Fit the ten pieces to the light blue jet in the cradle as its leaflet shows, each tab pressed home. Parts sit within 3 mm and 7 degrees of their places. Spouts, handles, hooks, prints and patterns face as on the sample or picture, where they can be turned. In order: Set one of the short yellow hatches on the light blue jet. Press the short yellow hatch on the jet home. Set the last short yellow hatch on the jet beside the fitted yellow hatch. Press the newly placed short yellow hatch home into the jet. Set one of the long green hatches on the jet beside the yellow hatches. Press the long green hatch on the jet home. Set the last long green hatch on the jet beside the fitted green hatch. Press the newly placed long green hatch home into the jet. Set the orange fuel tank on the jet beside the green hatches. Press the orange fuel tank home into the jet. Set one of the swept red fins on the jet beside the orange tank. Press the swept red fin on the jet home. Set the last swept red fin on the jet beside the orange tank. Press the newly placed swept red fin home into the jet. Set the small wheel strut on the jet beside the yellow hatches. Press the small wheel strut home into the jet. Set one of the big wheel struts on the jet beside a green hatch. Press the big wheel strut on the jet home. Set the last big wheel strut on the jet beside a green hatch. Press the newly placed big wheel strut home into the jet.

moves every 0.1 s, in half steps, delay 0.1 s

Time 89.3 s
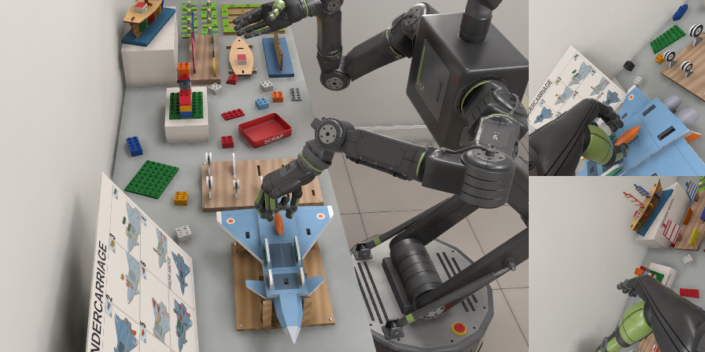C540 R493683621441498419425540554096t515488623i521606624m504606625r487607622l472604602e556747665 L511731493499599487600502509027t515474625i524433626m507432625r490460566l479461560e598675460

L500500498502496498500
Lt500494500i500507500m500505500
Lt500494500i500507500m500505500
Lt499494500i500507500m500505500
L502498500t499494499i500507499m500505500
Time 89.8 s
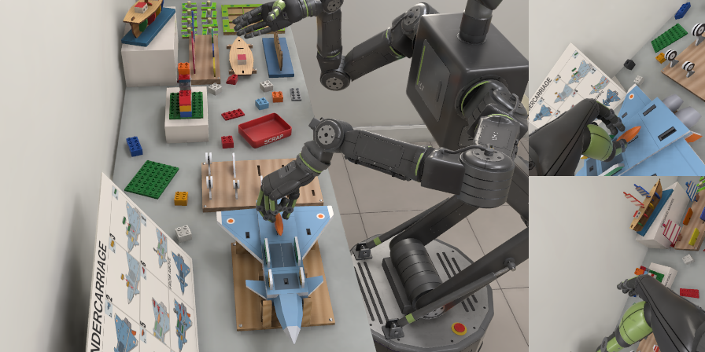C540 R493683621441498419425540554096t515488623i521606624m504606625r487607622l472604602e556747665 L510731493501599488599501511008t515465625i524443626m506440625r490460566l479461560e598676460

L502502500t500494499i500507499m500505500
L502506502t500495500m500505500
L502512502t500496500i500502500m500505500
L502520502t500499500i500501500m500501500
L504528500500500498500t501494498i499503499m500503499r500500499l500499499
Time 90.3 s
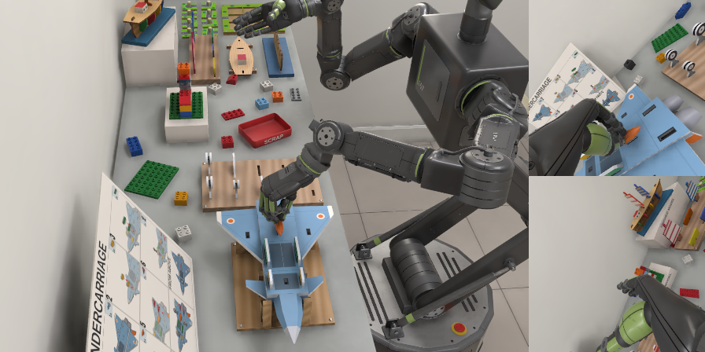C540 R494683621441498419425540554096t515488623i521606624m504606625r487607622l472604602e556747665 L510732493499599488599502511000t515460625i523451625m506447626r490460566l479461560e598676460

L506532500t501495498i500501500r500500497l500500497
L508534500t501491497i499502499m500504498
Lt502487495i499504498m500505497r500500497l501500497
L508520500t502492498i500502500m500502499r500500497
L508508500l501499498
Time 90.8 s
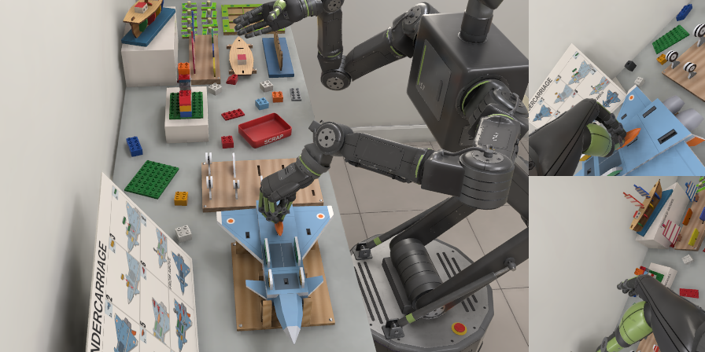C540 R494683621441497419425540553096t515488623i521606624m504606625r487607622l472604602e556747665 L510733493498599488599503511000t514459624i523452624m507450624r490460563l479461556e598677460

L508504500i500502499r500499498
Lt502491497i499502499m499503499r500499498l500499499
Lt502490496i499503498r500499498l500499498
Lt502489496i499504498m499504498r500499498
L504502502i499505498m500504498
L504486502t501495498i499501499m500500499r500500501l500500501
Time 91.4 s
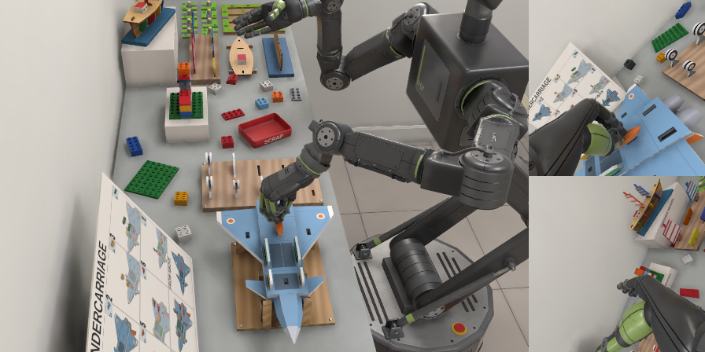C540 R493683621441498419425540554096t515488623i521606624m504606625r487607622l472604602e556747665 L510732493500599488599501511000t515457624i524450625m506449625r490459559l479459553e598676460

L502470510500500500500t501506500i500493500m501492500r500502503l501501504
L494468536498500504500t500513501i500487501m500488501r500501506l500501503
L490484566496500504500t500513501i500488501m500489501
L487502590494500506500i500492500r500499503l500500502e442478536
L487516602490500510500r500500502e432480546
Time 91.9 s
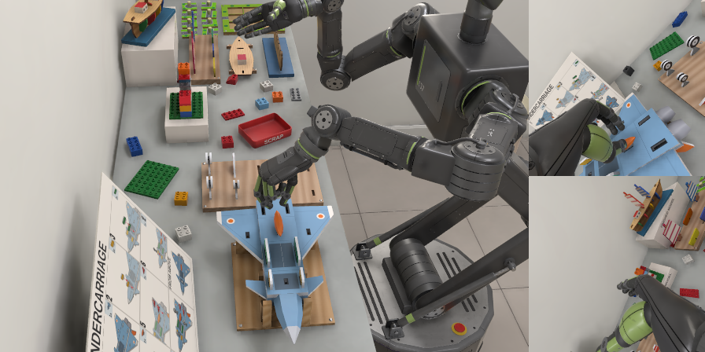C540 R494683621441498419425540554096t515488623i521606624m504606625r487607622l472604602e556747665 L509728502499599486599503511016t515469624i524438626m506437625r490460564l479460556e594674462

L485524606488500510500
L485528604488498506500l500500502
L485528602488498500500
L485532600488500494500
L485542596490500490500l500501500
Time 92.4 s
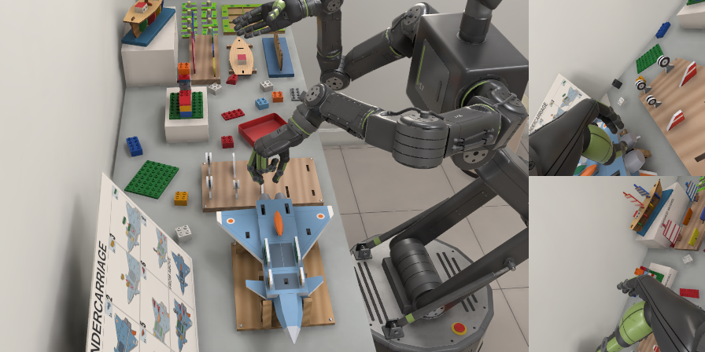C540 R493683621441498419426540554096t515488623i521606624m504606625r487607622l472604602e556747665 L504736532496596474599507511020t515471624i524436625m506436625r490460566l479460559e568671484

L488552588492500490500
L492560564494500492500
L496564538498500494500
L498560516500500498500
L502552504
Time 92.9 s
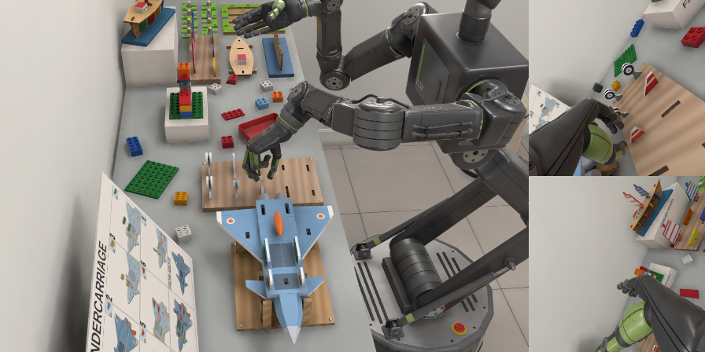C540 R493683621441498419426540553096t515488623i521606624m504606625r487607622l472604602e556747665 L501751547503595469599501512020t515471625i524436625m506436625r490460566l478461559e557677499

L502538500
L502524498
hold
hold
L502498498
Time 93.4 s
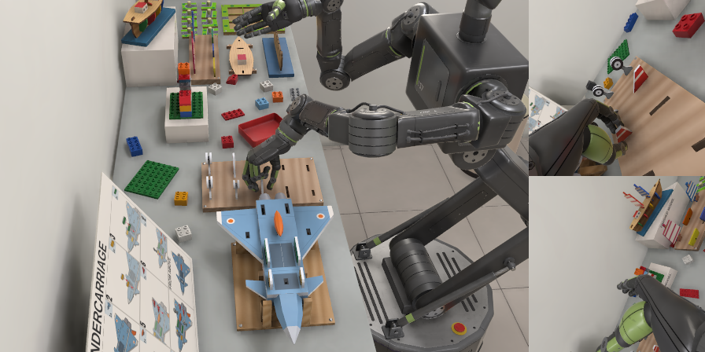C540 R493683621441498419425540553096t515488623i521606624m504606625r487607622l472604602e556747665 L501759547503595470599501512020t515471625i524436625m506436625r490460566l478461559e556683501

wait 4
L504498496
hold
L502498498
hold
hold
L500500502t500494500i500504500m500505500
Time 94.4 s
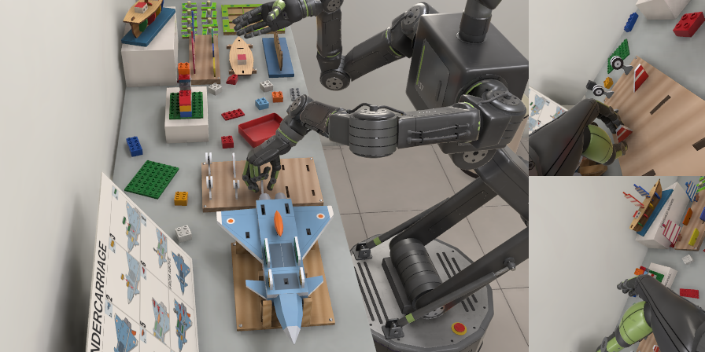C540 R493683621441498419425540553096t515488623i521606624m504606625r487607622l472604602e556747665 L501759546503595470599501512020t515471625i524436625m506436625r490460566l478461559e556683501

L500502504
L500502504i500504500m500505500
Lt500495500i500505500m500505500
Lt500495500m500505500
L502498498t500495500i500505500m500505500
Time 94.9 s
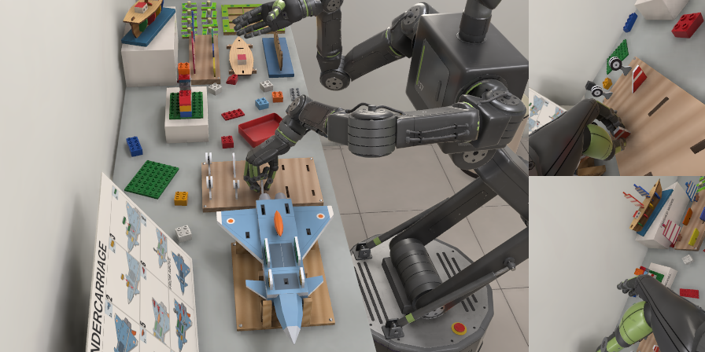C540 R493683621441498419425540553096t515488623i521606624m504606625r487607622l472604602e556747665 L501759547503595470599501512005t515463625i524443625m506444626r490460566l478461559e555683501

Lt500495500i500505500m500506500
Lt500500499m500500499
L502488498t501493498i499501499m500503498
L502474498t501488496i499502498m500504497r500500497l501499498
L502452496t501485495i499503498m500506497
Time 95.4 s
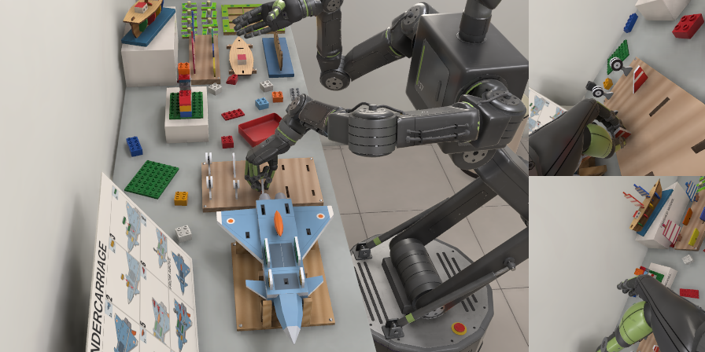C540 R493683621441498419425540553096t515488623i521606624m504606625r487607622l472604602e556747665 L501758547503595470599501512002t515462625i524445626m506445626r490460566l478461559e555683501

L502436492500500502500i499506498r500500497l501499497
L502418482500500506500t501488496m499507497r500500497
L504410470500500510500i498506498l500500498e528448470
L504414448500500508500r500500497l500500498e538450456
L502426430500500506500
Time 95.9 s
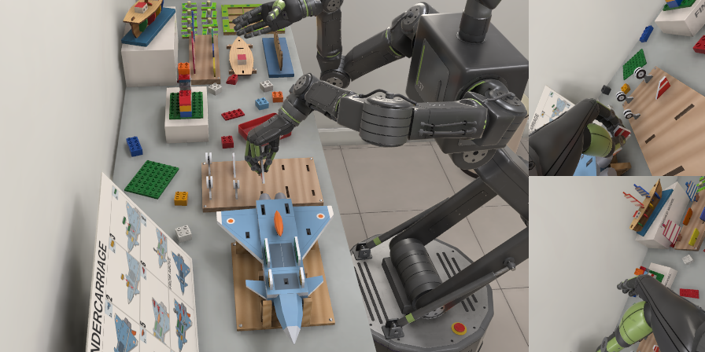C540 R493683621441498419425540553096t515488623i521606624m504606625r487607622l472604602e556747665 L501737541497595469599507511001t515460625i523444625m506445626r491460561l479460555e562670494

L500448412500500502500m500506497r500500497l500499498
L503468404500500498500
L503482408500500494500r499499498l500499498
L500490420500500494500
L500506438
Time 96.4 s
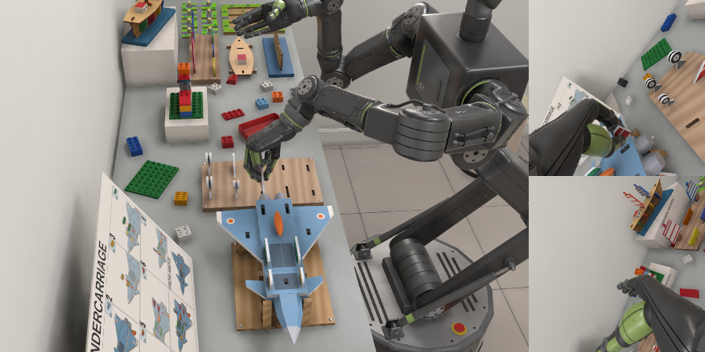C540 R493683621441498419425540553096t515488623i521606624m504606625r487607622l472604602e556747665 L501728520498595470599505511001t515460625i523444625m507445626r490459558l479459552e573667480

L502518454498500498500r500499499l500499499
L504522476
L502518494500500500500
L502510500r500499499
hold
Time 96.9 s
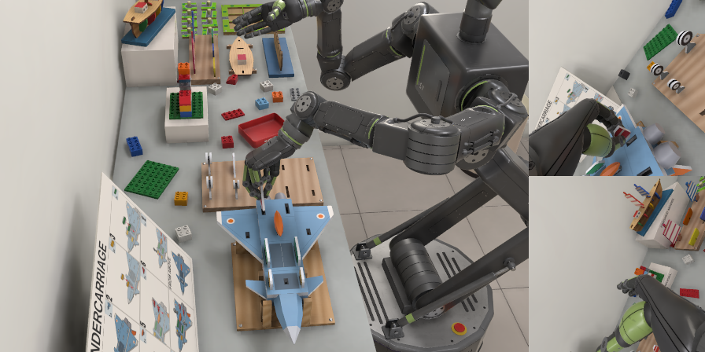C540 R493683621441498419425540554096t515488623i521606624m504606625r487607622l472604602e556747665 L501733511500595470599504511001t515460625i523444625m507445626r490458557l478458551e577670475

hold
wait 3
L502498504
hold
hold
hold
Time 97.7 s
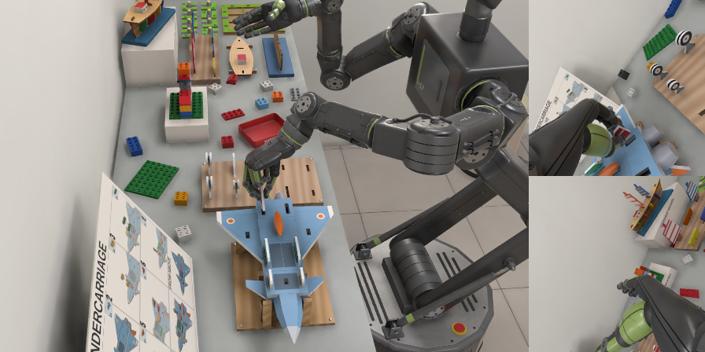C540 R493683621441498419425540554096t515488623i521606624m504606625r487607622l472604602e556747665 L501733512500595470599504511001t515460625i523444625m507445626r490458556l478458551e577671475

L504502500500508500500
L508508502500514500500
L508508500500510500500
L504504500
L500504500500502500500
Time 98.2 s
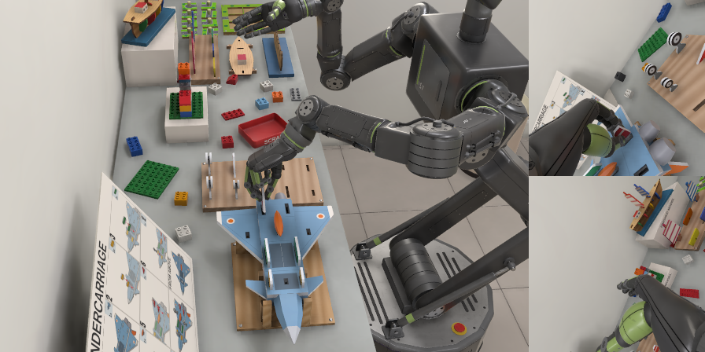C540 R493683621441498419425540553096t515488623i521606624m504606625r487607622l472604602e556747665 L502735512498595470600504505001t515460625i523444625m507445626r490458556l478458551e578672473

L500504502
L502506500
L502508500
hold
hold
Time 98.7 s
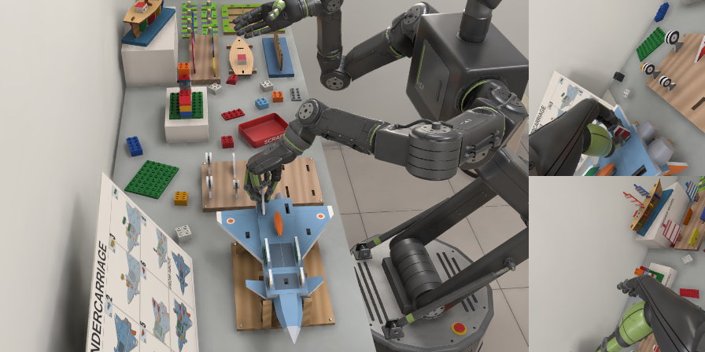C540 R493683621441498419425540554096t515488623i521606624m504606625r487607622l472604602e556747665 L502737512498595470600504504001t515460625i523444625m507445625r490458556l478458551e578673473

hold
L502500502t500494498i500503499m500503499
L502502500t501500500i500500501m500501500
L502500500t500502500i500498500m500498500
L502494500t500504500i500496500m500496500
